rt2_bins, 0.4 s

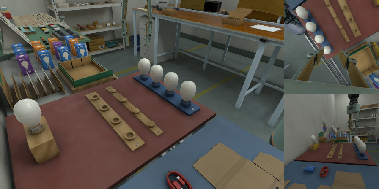R 380 -679 219, 0 0 -100, 77 -64 1, 70. Base. Camera 813 -87 436, -51 -65 -57, -79 61 0

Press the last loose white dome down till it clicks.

1 128 128 128 128 128 128 153 128 128 128
